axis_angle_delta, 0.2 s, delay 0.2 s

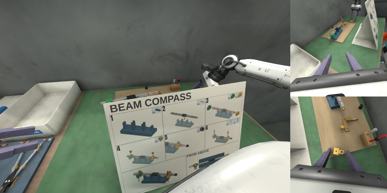R 440 -464 49, 25 34 -91, 81 -59 0, 63. L 428 228 160, 29 -76 -57, -93 -36 0, 60. Base. Head -25 42. Camera 146 -35 463, 68 -31 -67, -42 -91 0

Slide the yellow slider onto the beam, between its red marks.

right position: 0.2 0.4 -2.0; rotation: -0.14 -0.32 0.94 0.1
left position: 0.0 0.0 0.0
base: 0.0 0.0 0.0
